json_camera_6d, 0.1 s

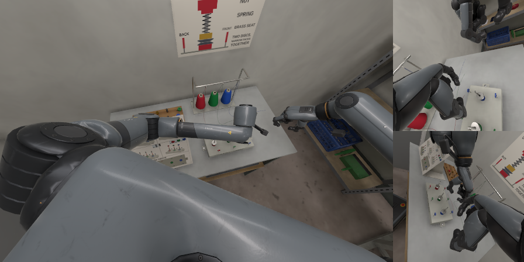R 390 -19 598, 0 48 88, -86 -45 24, 19, tips 17 22 107, 26 71 109, 6 44 75, -13 40 66. L 245 -29 670, 2 48 88, -56 73 -39, 16, tips 17 -23 108, 26 -69 109, 6 -44 75, -13 -40 66. Base. Head 22 62. Camera 741, 0 -47 -88
{"right": {"position": [0.390, -0.019, 0.598], "rotation": [-0.508, 0.758, -0.409, -0.861, -0.447, 0.242], "gripper": 0.019, "thumb": [0.017, 0.022, 0.107], "index": [0.026, 0.071, 0.109], "middle": [0.006, 0.044, 0.075], "ring": [-0.013, 0.040, 0.066]}, "left": {"position": [0.245, -0.029, 0.670], "rotation": [0.827, 0.484, -0.285, -0.561, 0.730, -0.389], "gripper": 0.016, "thumb": [0.017, -0.023, 0.108], "index": [0.026, -0.069, 0.109], "middle": [0.006, -0.044, 0.075], "ring": [-0.013, -0.040, 0.066]}, "base": [0.000, 0.000, 0.000], "head": [0.380, 1.083]}

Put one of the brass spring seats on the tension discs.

{"right": {"position": [0.389, -0.019, 0.597], "rotation": [-0.508, 0.758, -0.408, -0.861, -0.446, 0.244], "gripper": 0.019, "thumb": [0.017, 0.021, 0.107], "index": [0.026, 0.071, 0.109], "middle": [0.006, 0.044, 0.074], "ring": [-0.013, 0.040, 0.066]}, "left": {"position": [0.190, -0.039, 0.667], "rotation": [0.794, 0.513, -0.326, -0.608, 0.687, -0.399], "gripper": 0.015, "thumb": [0.017, -0.025, 0.108], "index": [0.026, -0.068, 0.109], "middle": [0.006, -0.044, 0.074], "ring": [-0.013, -0.040, 0.066]}, "base": [0.000, 0.000, 0.000], "head": [0.379, 1.082]}
